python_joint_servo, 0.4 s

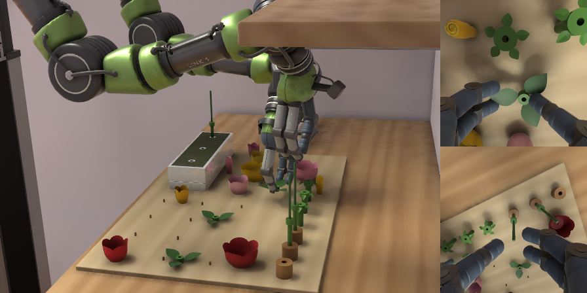R joints 3 28 82 38 -95 116, 653 -181 192, -1 0 -100, -35 -94 0, 20, tips 0 -19 146, 12 18 147, -12 18 147. L joints -15 26 61 38 -89 86, 585 18 47, 1 3 -100, -30 -95 -3, 32, tips 0 26 145, 12 -24 147, -12 -24 147. Torso joints 768. Base. Camera 797 -1203 546, -25 91 -32, 97 25 -4
right.servo_j([0.047, 0.493, 1.423, 0.663, -1.650, 2.025])
right.gripper.move(0.020)
right.move_thumb(0.000, -0.019, 0.146)
right.move_index(0.012, 0.018, 0.147)
right.move_middle(-0.012, 0.018, 0.147)
left.servo_j([-0.266, 0.454, 1.067, 0.664, -1.554, 1.504])
left.gripper.move(0.032)
left.move_thumb(0.000, 0.026, 0.145)
left.move_index(0.012, -0.024, 0.147)
left.move_middle(-0.012, -0.024, 0.147)
torso.move(0.768)
base.move(0.000, 0.000, 0.000)

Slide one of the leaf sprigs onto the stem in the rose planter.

right.servo_j([0.047, 0.493, 1.422, 0.663, -1.649, 2.024])
right.move_thumb(0.000, -0.019, 0.145)
left.servo_j([-0.197, 0.223, 1.573, 0.653, -1.633, 1.851])
left.gripper.move(0.018)
left.move_thumb(0.000, 0.023, 0.145)
left.move_index(0.012, -0.021, 0.146)
left.move_middle(-0.012, -0.021, 0.146)
